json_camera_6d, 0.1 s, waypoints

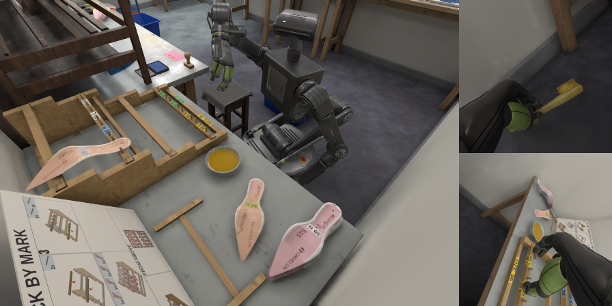R -43 -257 819, -38 75 54, 45 66 -60, 59, tips 13 10 125, 21 84 126, 4 85 126, -10 40 66, -21 39 60. L 385 394 1337, -10 76 64, -36 -63 69, 3, tips 16 -42 124, 21 -60 127, 4 -60 126, -13 -59 123, -28 -65 110. Base. Camera 1387, -1 -67 -75
{"right": {"position": [-0.043, -0.257, 0.819], "rotation": [0.806, -0.020, 0.592, 0.454, 0.663, -0.595], "gripper": 0.059, "thumb": [0.013, 0.010, 0.125], "index": [0.021, 0.084, 0.126], "middle": [0.004, 0.085, 0.126], "ring": [-0.010, 0.040, 0.066], "little": [-0.021, 0.039, 0.060]}, "left": {"position": [0.385, 0.394, 1.337], "rotation": [-0.927, 0.160, -0.341, -0.362, -0.625, 0.691], "gripper": 0.003, "thumb": [0.016, -0.042, 0.124], "index": [0.021, -0.060, 0.127], "middle": [0.004, -0.060, 0.126], "ring": [-0.013, -0.059, 0.123], "little": [-0.028, -0.065, 0.110]}, "base": [0.000, 0.000, 0.000]}

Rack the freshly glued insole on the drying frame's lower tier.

{"right": {"position": [-0.043, -0.257, 0.818], "rotation": [0.810, -0.012, 0.586, 0.444, 0.664, -0.602], "gripper": 0.059, "thumb": [0.013, 0.010, 0.125], "index": [0.021, 0.084, 0.126], "middle": [0.004, 0.085, 0.126], "ring": [-0.010, 0.040, 0.066], "little": [-0.021, 0.039, 0.060]}, "left": {"position": [0.385, 0.390, 1.333], "rotation": [-0.923, 0.168, -0.347, -0.371, -0.632, 0.681], "gripper": 0.000, "thumb": [0.015, -0.055, 0.120], "index": [0.021, -0.051, 0.125], "middle": [0.004, -0.057, 0.125], "ring": [-0.013, -0.058, 0.122], "little": [-0.028, -0.065, 0.110]}, "base": [0.000, 0.000, -0.001]}
